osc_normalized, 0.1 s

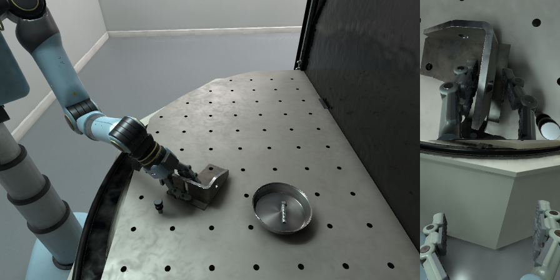R 457 -341 930, 48 81 -34, 88 -47 10, 104. L 586 324 940, 43 37 -82, 38 -90 -21, 33. Camera 956 48 1500, -55 53 -64, 71 71 -2

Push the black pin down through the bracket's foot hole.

[0.000, 0.000, 0.000, 0.000, 0.000, 0.000, -1.00, -0.004, -0.002, 0.013, 0.000, 0.000, 0.000, 0.36]
